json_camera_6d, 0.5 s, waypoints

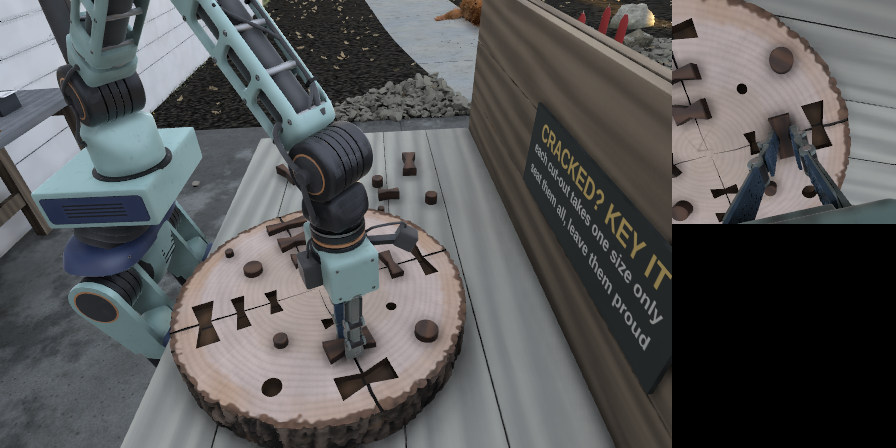R 19 160 604, 9 80 59, 36 53 -77, 22. Base. Camera 574, -8 -80 -59
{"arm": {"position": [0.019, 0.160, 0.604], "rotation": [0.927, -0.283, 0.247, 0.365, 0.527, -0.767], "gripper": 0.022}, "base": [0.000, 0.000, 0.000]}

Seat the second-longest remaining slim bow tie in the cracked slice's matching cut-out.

{"arm": {"position": [0.019, 0.161, 0.605], "rotation": [0.927, -0.281, 0.247, 0.365, 0.527, -0.768], "gripper": 0.033}, "base": [0.000, 0.000, 0.000]}
